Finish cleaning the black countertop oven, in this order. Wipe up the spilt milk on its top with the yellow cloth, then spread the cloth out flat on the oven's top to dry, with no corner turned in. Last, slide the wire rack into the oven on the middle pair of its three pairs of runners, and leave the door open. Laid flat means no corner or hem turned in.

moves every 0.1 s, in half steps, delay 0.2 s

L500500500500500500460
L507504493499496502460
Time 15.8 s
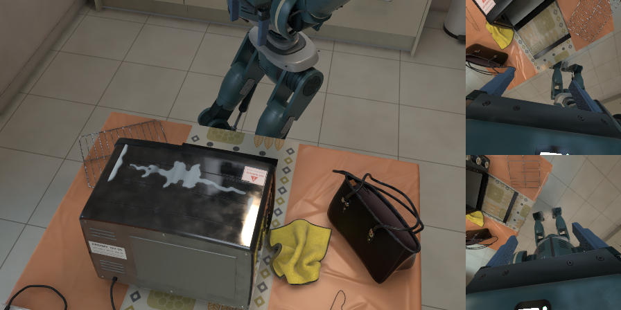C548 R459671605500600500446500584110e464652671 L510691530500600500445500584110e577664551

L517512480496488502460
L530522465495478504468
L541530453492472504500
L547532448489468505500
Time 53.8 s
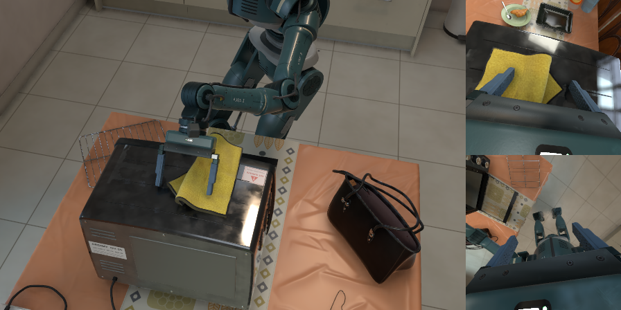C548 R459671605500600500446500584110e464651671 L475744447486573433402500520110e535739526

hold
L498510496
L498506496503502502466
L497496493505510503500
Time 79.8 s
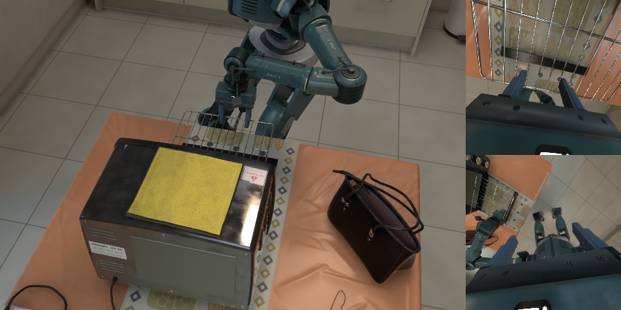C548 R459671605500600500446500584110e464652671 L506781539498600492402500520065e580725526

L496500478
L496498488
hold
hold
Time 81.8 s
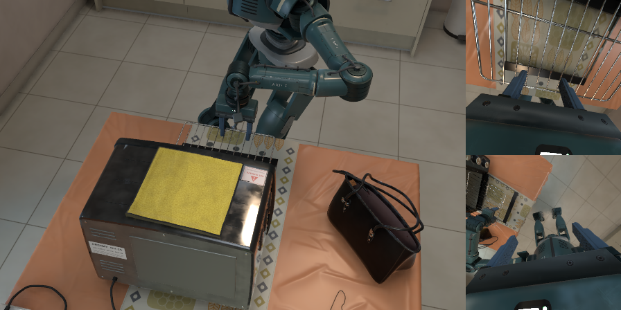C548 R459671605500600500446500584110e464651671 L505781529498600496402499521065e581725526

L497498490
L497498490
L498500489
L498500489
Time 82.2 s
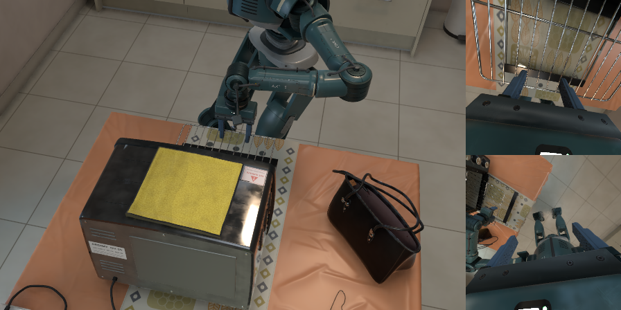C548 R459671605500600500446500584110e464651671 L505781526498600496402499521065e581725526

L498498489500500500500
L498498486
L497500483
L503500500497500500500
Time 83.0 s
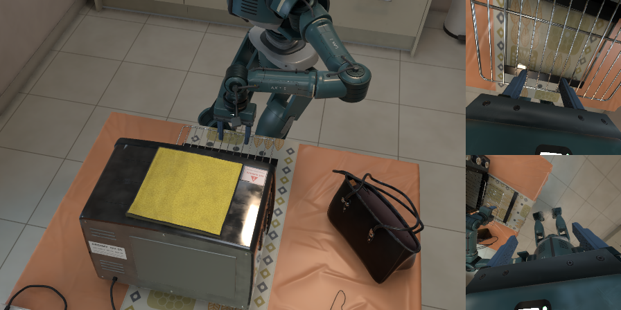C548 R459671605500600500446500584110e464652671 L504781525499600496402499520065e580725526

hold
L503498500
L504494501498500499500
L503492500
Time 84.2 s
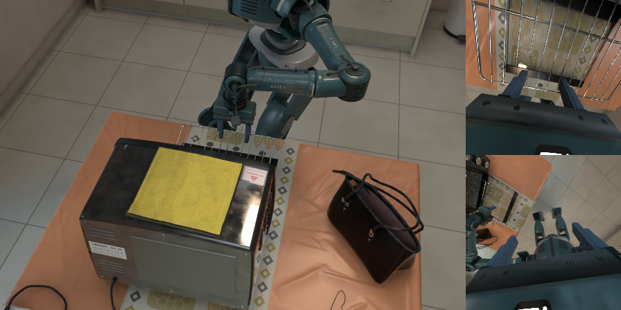C548 R459671605500600500446500584110e464651671 L504780525499600497402500520065e580725525

hold
L501500498
hold
L503500500
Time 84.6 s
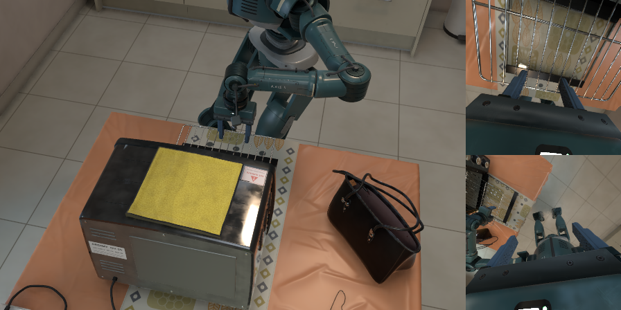C548 R459671605500600500446500584110e464652671 L504780525500600497402500521065e580725526

L502500504
L503500507497498500500
L501500508496498502500
L503502507493498503500
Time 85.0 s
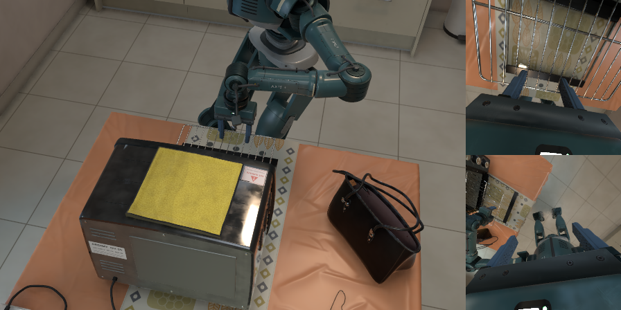C548 R459671605500600500446500584110e464652671 L505780526499600496402500521065e580725526

L501502506490498503500
L500502503492498501500
L499502502494498501500
hold
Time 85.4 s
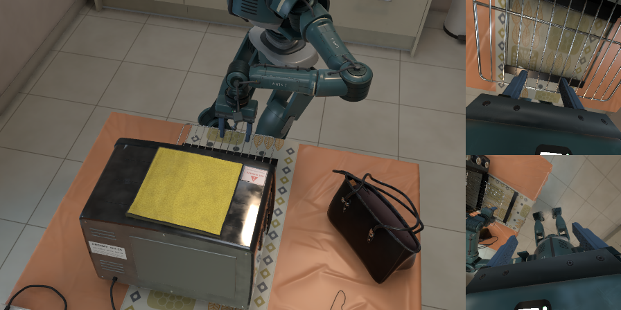C548 R459671605500600500446500584110e464652671 L505780527498600492402499520065e581725526

hold
hold
L499496502
L496494502499500502500
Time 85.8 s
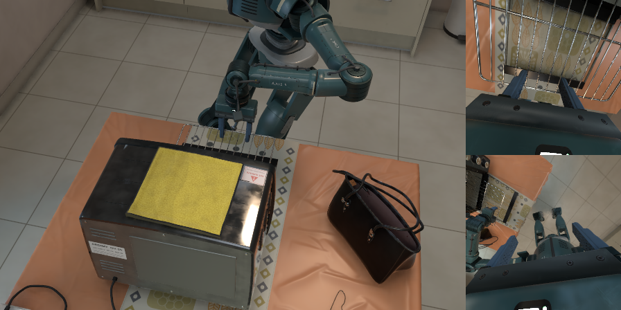C548 R459671605500600500446500584110e464651671 L505781527498600490402500520065e581725526

L496494499
L495494497
L496496492
L497498490
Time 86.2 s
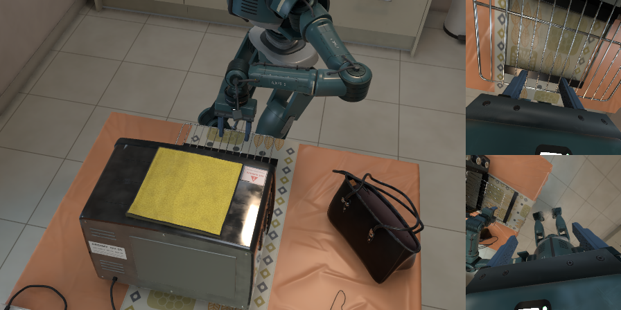C548 R459671605500600500446500584110e464652671 L504780527497600490402499520065e580725526

L498498489
L497498490
L497498490
L498498489
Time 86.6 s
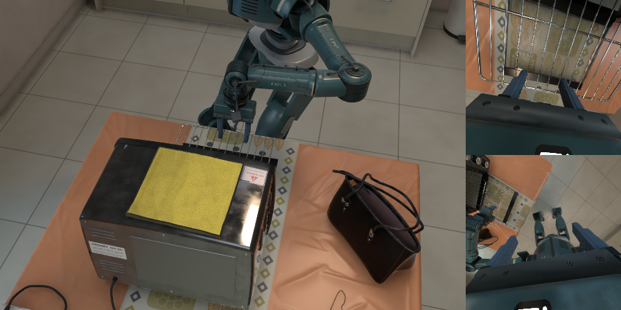C548 R459671605500600500446500584110e464651671 L503780525497600490402499520065e580725526

L498498489
L498500489
L496500488
L496498488
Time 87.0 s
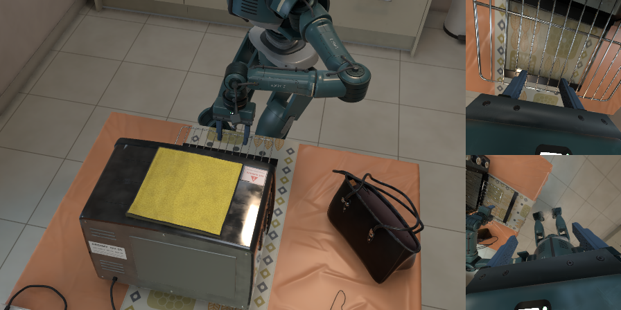C548 R459671605500600500446500584110e464651671 L503780522497599490402499520065e580725526

L497498490
L499498492
L498498489
L498498489
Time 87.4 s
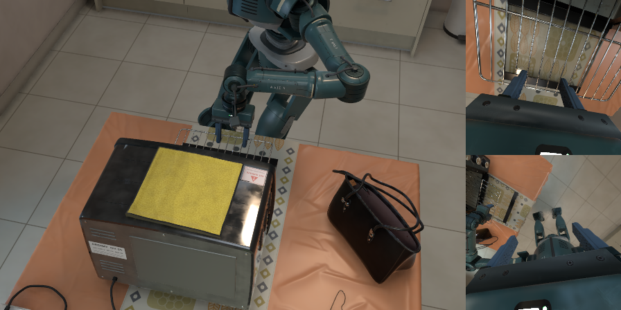C548 R459671605500600500446500584110e464651671 L502780520497600490402499520065e579725525

L498500489
L498500489
L499498492
hold
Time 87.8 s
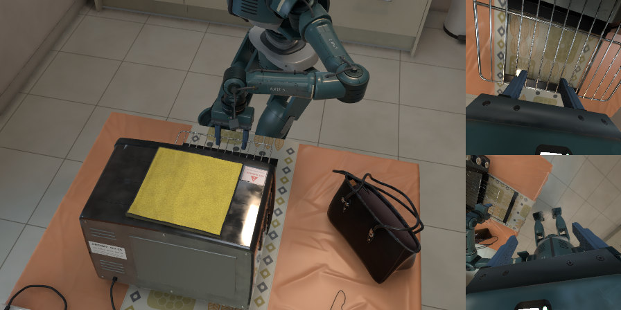C548 R459671605500600500446500584110e464651671 L502780518497600490402499520065e579725525

hold
L497500490
L495500477
L493500465
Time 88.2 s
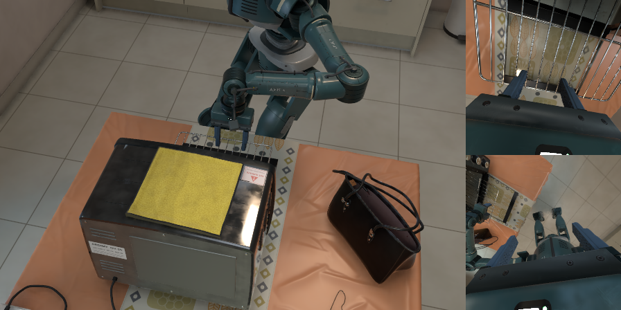C548 R459671605500600500446500584110e464651671 L502780517497599490402499520065e578726525

L491500457
L490500456
L491500454
L491500454
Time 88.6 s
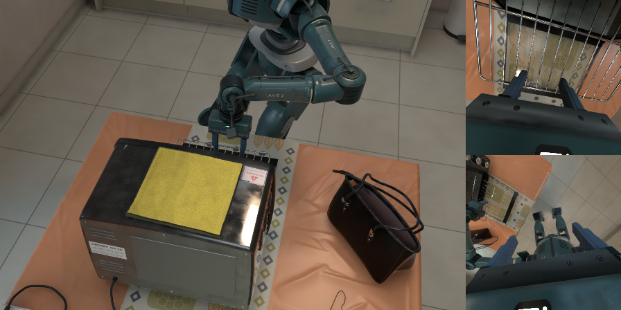C548 R459671605500600500446500584110e464651671 L500780509497600491402499520065e577726525

L489500453500502500500
L489498453
L490498456
L491500464
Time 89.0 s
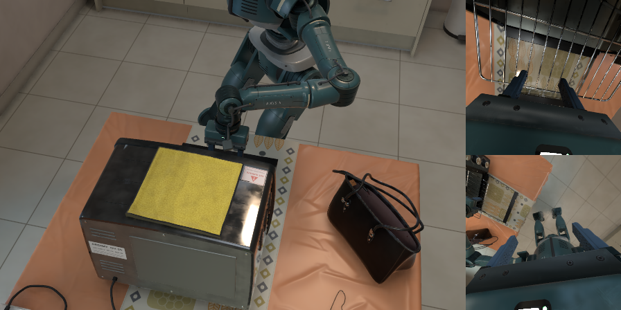C548 R459671605500600500446500584110e464651671 L498780499497600491402499521065e573727524

L494502474498500499510
L499500484498500499508
hold
L500500500499500502500
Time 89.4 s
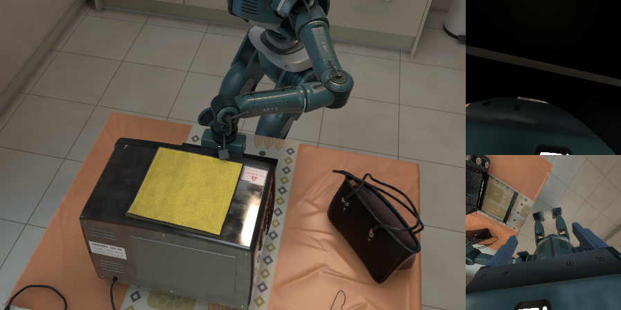C548 R459671605500600500446500584110e464651671 L497781492498600491402500521073e568728523

hold
hold
L500492503492498501500
L500482503482498504500
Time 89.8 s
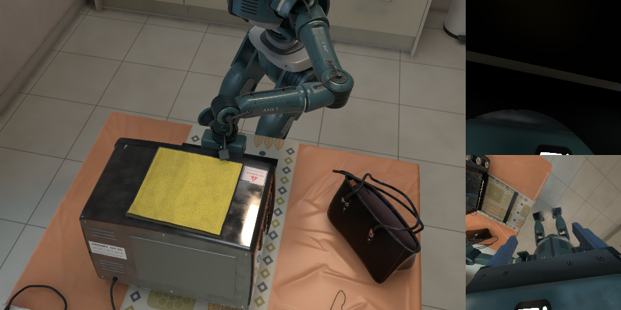C548 R459671605500600500446500584110e464651671 L497781492497600491402500521073e569728523

L501474506472498505500
L500472510467498506500
L501482520463498508500
L499494529463498508500
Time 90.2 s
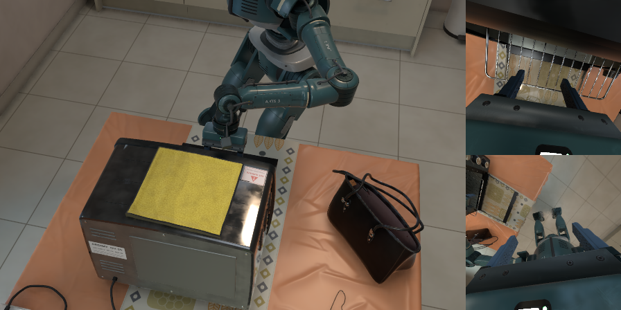C548 R459671605500600500446500584110e464652671 L497776493494596472402500520073e573727524

L500500534463500508500
L499500536463500508500
L499502536464500506500
L497502535464500506500
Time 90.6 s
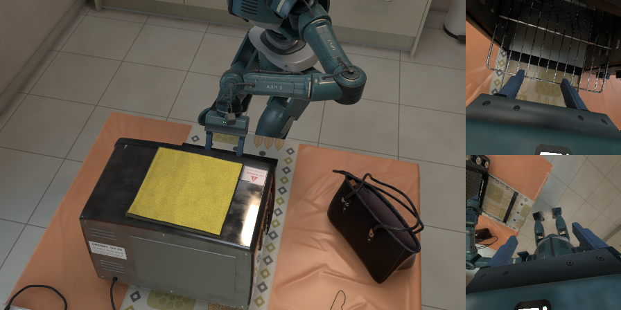C548 R459671605500600500446500584110e464652671 L497775500489584446402500519073e578727525

L497504532463500508500
L496508527463500508500
L497518515463500508500e475522497
L494526505463500508500
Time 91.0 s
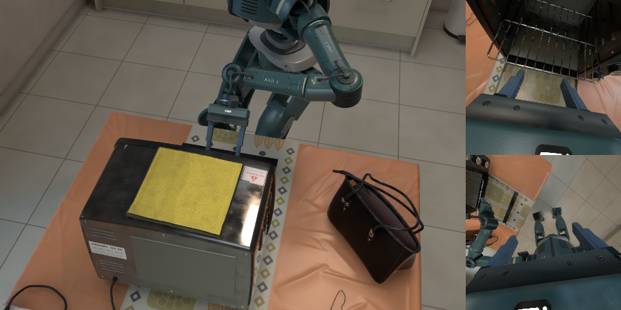C548 R459671605500600500446500584110e464652671 L496776507485565426402500519073e575730525

L493524500464500506500
L493522495469498505500
L493512485480500503500
L494504474
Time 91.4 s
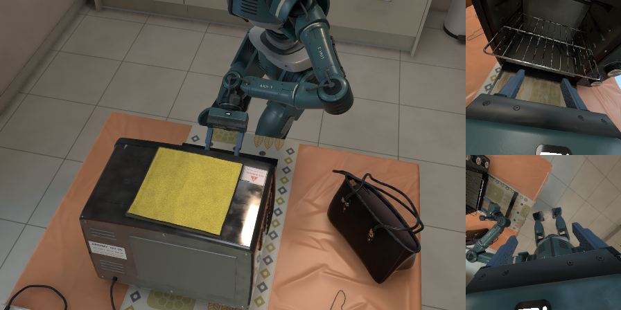C548 R459671605500600500446500584110e464652671 L495780508483546413402500519073e571735524

L494502467
L492500460
L492498455
L492498455
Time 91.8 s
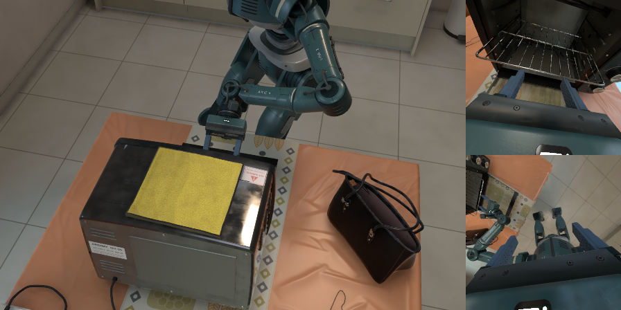C548 R459671605500600500446500584110e464652671 L493782501482541410402500520073e570737524

L491498454
L491498454
L492498453
L491500454
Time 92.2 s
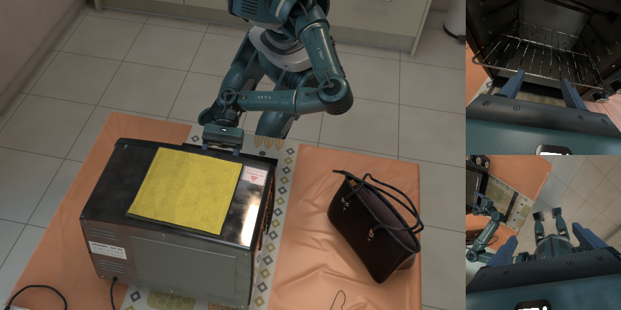C548 R459671605500600500446500584110e464652671 L492781493482541410402500519073e570736524

L492500463
L494500474
L498500486
L499500494
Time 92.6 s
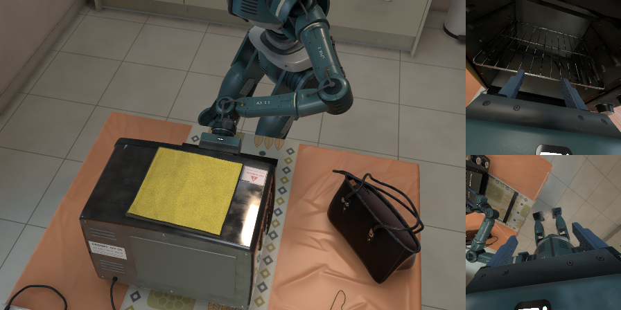C548 R459671605500600500446500584110e464652671 L490781484482541410402500519073e570735524

hold
hold
hold
L499500494
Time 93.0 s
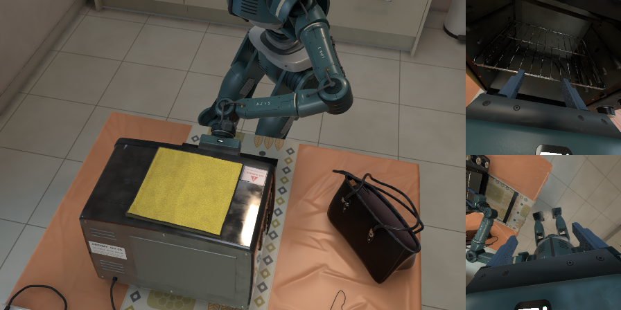C548 R459671605500600500446500584110e464652671 L490781483482541410402500520073e570735524

L497500490
L498500489
L498502489
L498502489
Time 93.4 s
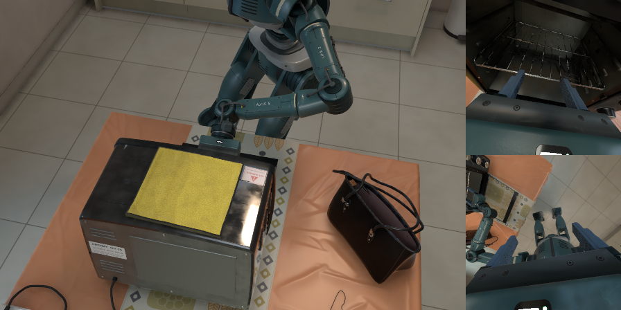C548 R459671605500600500446500584110e464652671 L489781481482541410402500520073e570735524

L498502489
L496500488
L496500488
L500502500
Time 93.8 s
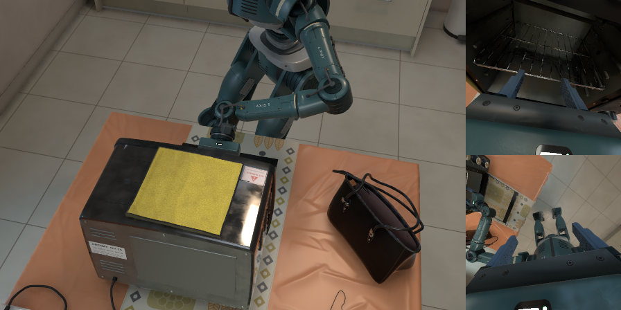C548 R459671605500600500446500584110e464652671 L489781480482541410402500520073e570735524

hold
hold
hold
hold
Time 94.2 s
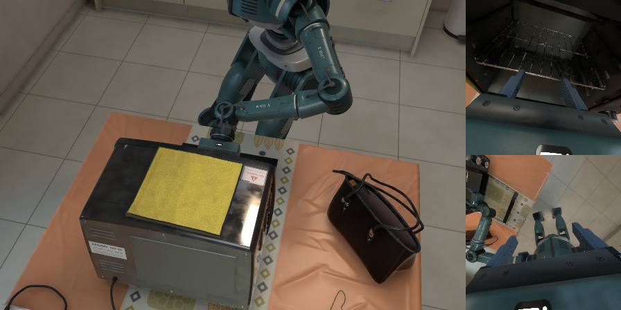C548 R459671605500600500446500584110e464652671 L489781480482541411402500520073e570735524

hold
L504496522
L510492549
L513482571
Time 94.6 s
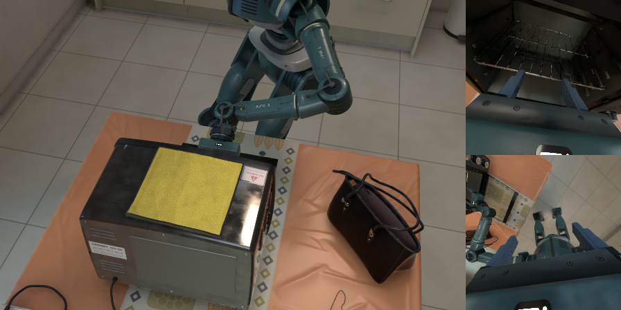C548 R459671605500600500446500584110e464652671 L489781480482541410402500520073e570735524

L517470583
L519456584
L518448579
L514452564
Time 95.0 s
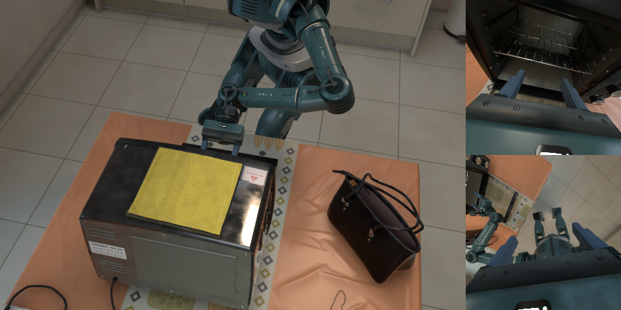C548 R459671605500600500446500584110e464652671 L492776496482541411402500520073e572735524

L510462549
L504480525
L501494508
hold
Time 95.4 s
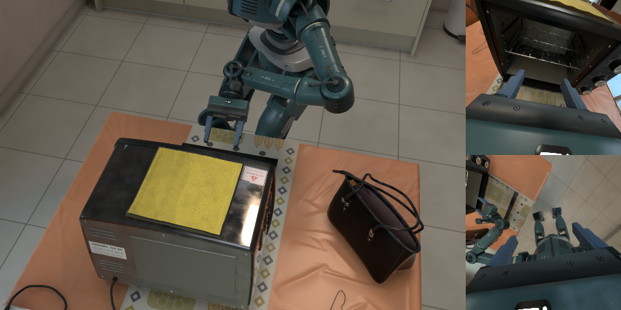C548 R459671605500600500446500584110e464652671 L495767508482541411402500520073e572734524

hold
hold
hold
hold
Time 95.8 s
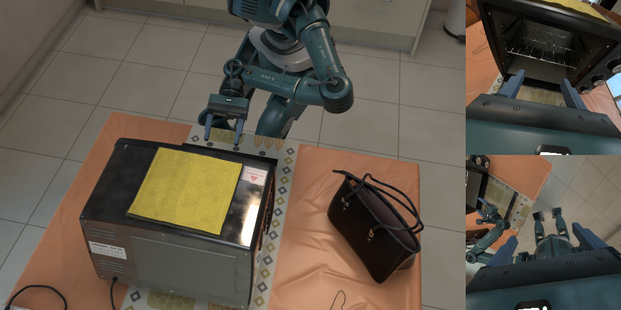C548 R459671605500600500446500584110e464652671 L495767509482541410402500520073e571734524

hold
hold
hold
hold
